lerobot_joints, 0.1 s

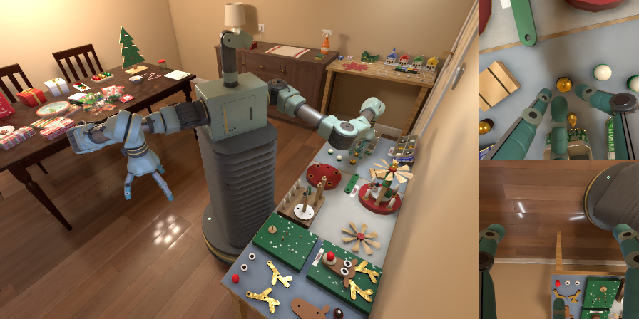R joints 137 83 -107 124 -125 144 77, 304 -418 284, 0 0 -100, 0 100 0, 142, tips 0 -82 147, 71 41 147, -71 41 147. L joints 80 9 93 107 57 126 67, 320 535 68, 9 -13 -99, -68 -73 3, 25, tips 0 32 148, 13 -13 156, 10 6 126. Torso joints 299. Base. Camera 936 -360 849, -71 29 -64, 42 90 -6
{"right_j1.pos": 136.8, "right_j2.pos": 82.8, "right_j3.pos": -107.0, "right_j4.pos": 123.6, "right_j5.pos": -125.3, "right_j6.pos": 144.3, "right_j7.pos": 76.9, "right_grip.pos": 100, "right_thumb_x.pos": 0.0, "right_thumb_y.pos": -81.8, "right_thumb_z.pos": 146.7, "right_index_x.pos": 70.7, "right_index_y.pos": 40.8, "right_index_z.pos": 146.7, "right_middle_x.pos": -70.7, "right_middle_y.pos": 40.8, "right_middle_z.pos": 146.7, "left_j1.pos": 79.9, "left_j2.pos": 9.0, "left_j3.pos": 92.9, "left_j4.pos": 107.1, "left_j5.pos": 57.3, "left_j6.pos": 125.7, "left_j7.pos": 66.7, "left_grip.pos": 18, "left_thumb_x.pos": 0.0, "left_thumb_y.pos": 31.5, "left_thumb_z.pos": 147.8, "left_index_x.pos": 13.1, "left_index_y.pos": -12.8, "left_index_z.pos": 156.0, "left_middle_x.pos": 10.0, "left_middle_y.pos": 5.9, "left_middle_z.pos": 126.3, "t1.pos": 298.8, "forward.pos": 0.0, "left.pos": 0.0, "turn_left.pos": 0.0}

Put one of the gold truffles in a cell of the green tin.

{"right_j1.pos": 136.8, "right_j2.pos": 82.8, "right_j3.pos": -106.9, "right_j4.pos": 123.6, "right_j5.pos": -125.3, "right_j6.pos": 144.2, "right_j7.pos": 76.9, "right_grip.pos": 100, "right_thumb_x.pos": 0.0, "right_thumb_y.pos": -81.8, "right_thumb_z.pos": 146.7, "right_index_x.pos": 70.7, "right_index_y.pos": 40.8, "right_index_z.pos": 146.8, "right_middle_x.pos": -70.7, "right_middle_y.pos": 40.8, "right_middle_z.pos": 146.8, "left_j1.pos": 76.9, "left_j2.pos": 9.0, "left_j3.pos": 94.1, "left_j4.pos": 106.5, "left_j5.pos": 60.4, "left_j6.pos": 125.9, "left_j7.pos": 67.0, "left_grip.pos": 18, "left_thumb_x.pos": 0.0, "left_thumb_y.pos": 31.6, "left_thumb_z.pos": 147.8, "left_index_x.pos": 12.8, "left_index_y.pos": -12.5, "left_index_z.pos": 155.8, "left_middle_x.pos": 9.9, "left_middle_y.pos": 5.8, "left_middle_z.pos": 126.3, "t1.pos": 298.8, "forward.pos": -0.1, "left.pos": 0.1, "turn_left.pos": 0.0}
